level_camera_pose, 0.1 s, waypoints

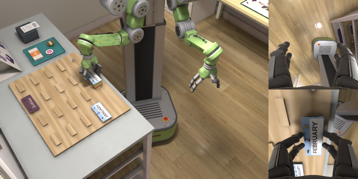R -274 1216 1155, -1 100 0, 79 1 62, 53, tips 18 -35 147, 18 35 146, -18 35 146, -18 -35 147. L 364 1187 1035, 0 100 0, -98 0 -20, 126, tips 18 74 147, 18 -74 147, -18 -74 147, -18 74 147. Base. Camera 1285, -1 76 65, 100 2 0
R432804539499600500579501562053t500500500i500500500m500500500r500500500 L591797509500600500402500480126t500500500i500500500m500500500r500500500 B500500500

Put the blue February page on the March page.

R432804539500600500579500561050t500501500i500498500m500498500r500501500
